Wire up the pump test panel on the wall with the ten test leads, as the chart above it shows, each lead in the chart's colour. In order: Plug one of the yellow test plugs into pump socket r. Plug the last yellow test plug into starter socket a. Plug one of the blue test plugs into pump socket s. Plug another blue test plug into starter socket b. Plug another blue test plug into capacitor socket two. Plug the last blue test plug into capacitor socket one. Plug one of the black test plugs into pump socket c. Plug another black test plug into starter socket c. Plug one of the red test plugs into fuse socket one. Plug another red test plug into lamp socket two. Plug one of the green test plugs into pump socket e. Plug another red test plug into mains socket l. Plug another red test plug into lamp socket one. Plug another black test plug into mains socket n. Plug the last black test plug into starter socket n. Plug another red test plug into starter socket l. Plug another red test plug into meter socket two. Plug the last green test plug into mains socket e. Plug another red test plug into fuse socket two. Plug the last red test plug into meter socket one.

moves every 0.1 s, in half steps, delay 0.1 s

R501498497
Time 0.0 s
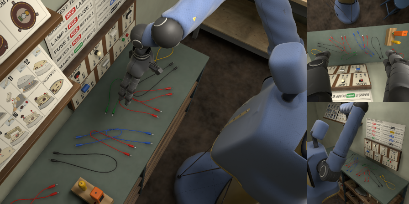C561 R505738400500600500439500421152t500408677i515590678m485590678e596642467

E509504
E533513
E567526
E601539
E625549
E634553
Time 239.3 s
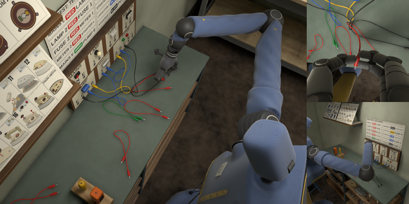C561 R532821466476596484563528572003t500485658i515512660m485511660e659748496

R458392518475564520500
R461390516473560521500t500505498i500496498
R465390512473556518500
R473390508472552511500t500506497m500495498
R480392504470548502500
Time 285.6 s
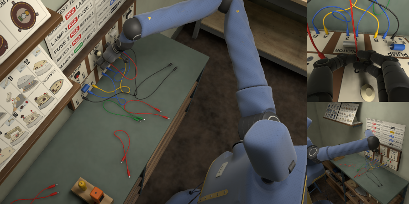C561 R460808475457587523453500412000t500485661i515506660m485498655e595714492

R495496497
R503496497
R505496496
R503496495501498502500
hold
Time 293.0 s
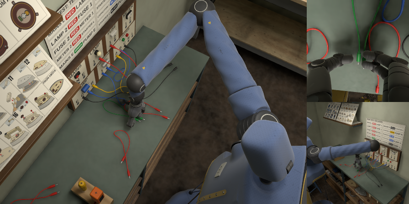C561 R502868423500600500541500591022t500477659i515522660m485521660e570733489

R490512474
R490512474m500503503
R492512478
R494516481i500499500m500503505
R497518484m500502506e489510496
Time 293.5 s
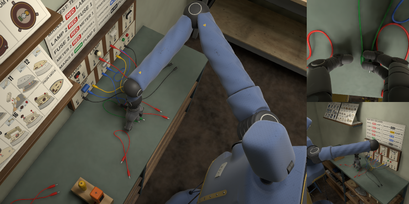C561 R500869418501600501541499591023t500477659i515523660m485522656e564733487

R498522486m500501507
R498522486m500500508
Ri500496500
Rm500500510
Ri500495499
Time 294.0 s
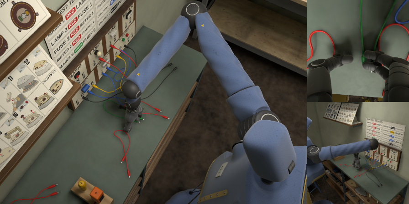C561 R500869417501600502540498591025t500477659i515524661m485524656e562732486

Ri500494499m500499511
Ri500494498m500499511
R501520492i500493498
R500508494i500493497m500500512
R503496503m500506512
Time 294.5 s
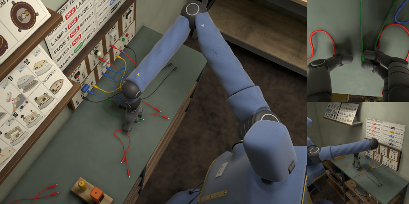C561 R500869417502600502541498591020t500477659i515521661m485517657e562732486

R500492506500502503500i500499499m500507510
R498494510506500500500i500503501m500510508
R495500515511500498500i500504501m500511506
R494506521515500495500m500512504
R496512514512500495500m500511502
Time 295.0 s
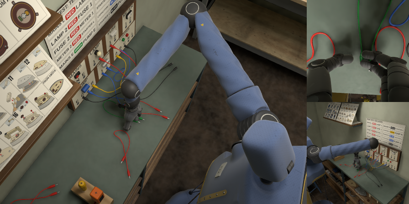C561 R499867420503600506541493591020t500477659i515520660m485518665e559730484

R500518506509500498500m500510501
R502512499m500500496
R502504496m500495494
R499502493m500494495
R498500489
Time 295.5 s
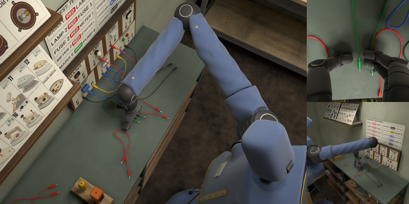C561 R498870422505599511541488590023t500477658i515521660m485524662e555731482

R495500486498500501500
R493500482496500501500
R493500482494500502500
R494500481493500504500t500498501
R494498481491500505500
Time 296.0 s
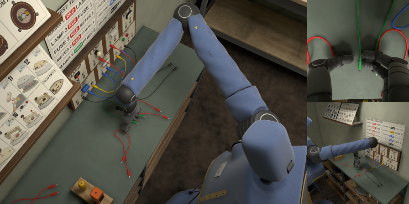C561 R497871418503600508541491591021t500478658i515521660m485522660e555732482

R496498483491500505500e515506508
R494498484493500504500
R495496486493500504500t500499501
R498498491494500502500t500501500
R502496496t500501500
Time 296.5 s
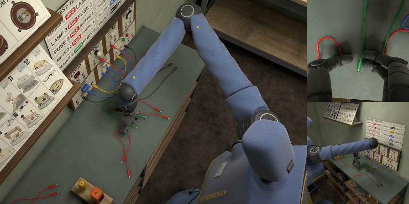C561 R495871414500600501541499591023t500476659i515521660m485522660e558733484

R506494500500494500500
R511490504500488500500
R517490504500486500500
R520492504500486500500
hold
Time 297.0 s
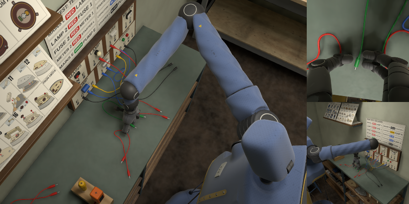C561 R497869415500600500533500594022t500477659i515521660m485521660e562732486

R504498499
hold
hold
R502498496500512500500
R502500496500526500500
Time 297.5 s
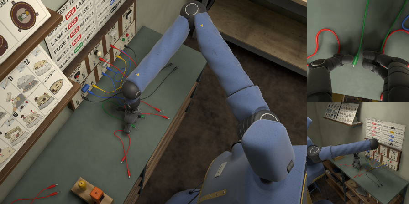C561 R498869416500600500532500595022t500477659i515521660m485521660e562732486

R500502494500532500500
R500506494500530500500
R499508496500518500500
R500510497
R500508497
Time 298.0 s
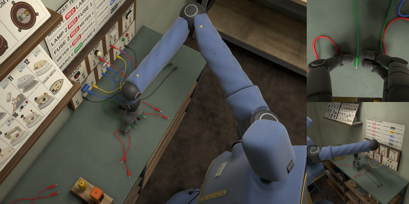C561 R498871415500600500552500585021t500477659i515521660m485521660e562735486

hold
hold
R499502498
R497498500m500501501
R497502500t500499500i500501501e504498502
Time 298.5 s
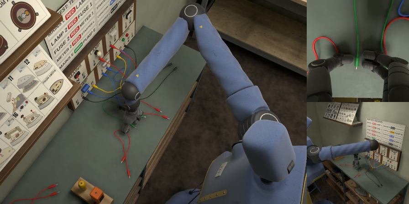C561 R498871415500600500552500585021t500478658i515521660m485521660e562735486

R499506498m500501501
R502506499
Rt500499501
Ri500501502m500501502
hold
Rt500503501i500497501m500497501
R500506497t500504501i500496501m500496501
Rt500505501
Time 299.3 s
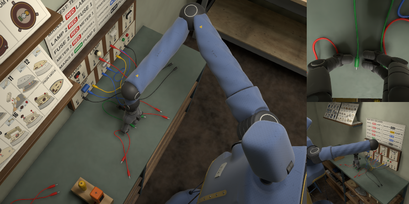C561 R498871415500600500552500585020t500478658i515520660m485520659e561734485

Ri500496501m500496501
Rt500503501i500496501m500496501
Ri500496501m500496501
Rt500503500i500496500m500496500
Rt500503500i500495500m500496500
